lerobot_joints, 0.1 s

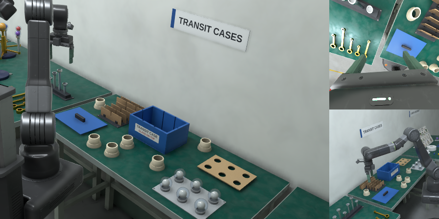R joints -35 37 59 0 85 27, 562 277 1075, -1 0 -100, 15 -99 0, 100. Torso joints 428. Base. Camera -907 -827 1729, 84 31 -44, 39 -91 11
{"j1.pos": -35.3, "j2.pos": 36.5, "j3.pos": 59.0, "j4.pos": 0.2, "j5.pos": 84.7, "j6.pos": 26.9, "grip.pos": 90, "t1.pos": 428.3, "forward.pos": 0.0, "left.pos": 0.0, "turn_left.pos": 0.0}

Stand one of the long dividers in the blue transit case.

{"j1.pos": -30.6, "j2.pos": 37.7, "j3.pos": 60.7, "j4.pos": -0.1, "j5.pos": 81.7, "j6.pos": 14.2, "grip.pos": 64, "t1.pos": 428.3, "forward.pos": 0.0, "left.pos": 0.0, "turn_left.pos": 0.0}
